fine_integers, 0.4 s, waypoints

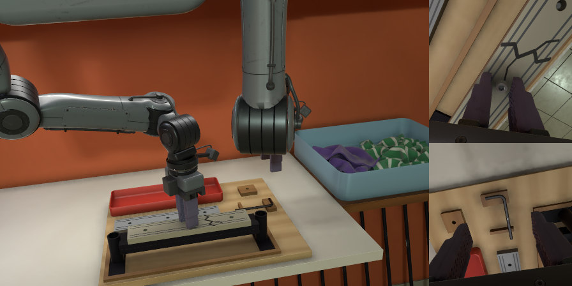R 325 -341 163, 0 0 -100, -100 0 0, 72. L 196 -102 105, 0 -1 -100, -92 -38 0, 24. Base. Camera -605 -45 590, 92 -15 -36, -18 -98 -6
32451,-34065,16326,-22150,22216,-29,7200,19629,-10221,10463,26084,-17427,103,2361,0,0,0

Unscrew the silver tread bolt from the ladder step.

32437,-34079,16334,-22149,22217,-20,7200,19567,-10282,10456,26053,-17479,129,0,0,-2,0
